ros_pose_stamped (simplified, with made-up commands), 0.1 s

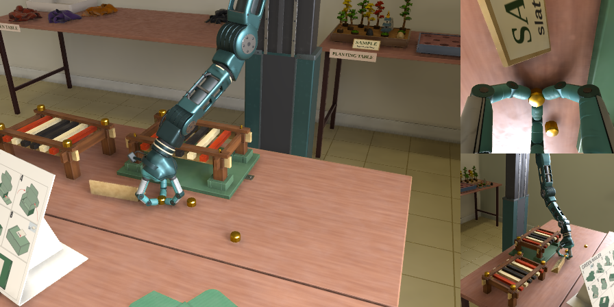R 424 -178 745, 0 0 -100, -80 60 0, 21, tips 0 -21 135, 16 9 136, -15 9 136. Base. Camera 1345 387 1466, -82 -32 -47, -36 93 0
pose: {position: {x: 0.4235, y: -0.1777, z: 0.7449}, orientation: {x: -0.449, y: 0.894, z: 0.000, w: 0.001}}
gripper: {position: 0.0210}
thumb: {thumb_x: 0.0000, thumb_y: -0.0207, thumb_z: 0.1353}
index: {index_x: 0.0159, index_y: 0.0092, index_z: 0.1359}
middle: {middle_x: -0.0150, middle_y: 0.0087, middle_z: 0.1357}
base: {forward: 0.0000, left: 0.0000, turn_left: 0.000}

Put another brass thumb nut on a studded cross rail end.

pose: {position: {x: 0.4235, y: -0.1778, z: 0.7578}, orientation: {x: -0.448, y: 0.894, z: -0.001, w: 0.001}}
gripper: {position: 0.0060}
thumb: {thumb_x: 0.0000, thumb_y: -0.0163, thumb_z: 0.1328}
index: {index_x: 0.0098, index_y: 0.0062, index_z: 0.1317}
middle: {middle_x: -0.0092, middle_y: 0.0054, middle_z: 0.1317}
base: {forward: -0.0002, left: 0.0000, turn_left: 0.000}
